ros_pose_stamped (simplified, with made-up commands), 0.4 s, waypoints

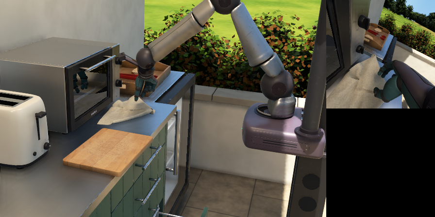R 604 -56 982, 26 -2 -96, 3 -100 3, 37, tips 15 23 124, 24 75 125, 6 75 125, -10 41 65, -21 39 59. Camera 30 1467 1535, 27 -90 -35, -95 -30 3
pose: {position: {x: 0.6036, y: -0.0557, z: 0.9817}, orientation: {x: 0.991, y: 0.017, z: 0.133, w: 0.013}}
gripper: {position: 0.0373}
thumb: {thumb_x: 0.0153, thumb_y: 0.0227, thumb_z: 0.1235}
index: {index_x: 0.0236, index_y: 0.0752, index_z: 0.1250}
middle: {middle_x: 0.0063, middle_y: 0.0747, middle_z: 0.1247}
ring: {ring_x: -0.0098, ring_y: 0.0408, ring_z: 0.0646}
little: {little_x: -0.0213, little_y: 0.0390, little_z: 0.0587}

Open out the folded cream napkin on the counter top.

pose: {position: {x: 0.6451, y: -0.0417, z: 0.9521}, orientation: {x: 0.967, y: 0.033, z: 0.249, w: 0.040}}
gripper: {position: 0.0467}
thumb: {thumb_x: 0.0152, thumb_y: 0.0157, thumb_z: 0.1242}
index: {index_x: 0.0234, index_y: 0.0783, index_z: 0.1255}
middle: {middle_x: 0.0063, middle_y: 0.0777, middle_z: 0.1249}
ring: {ring_x: -0.0098, ring_y: 0.0405, ring_z: 0.0661}
little: {little_x: -0.0212, little_y: 0.0391, little_z: 0.0598}
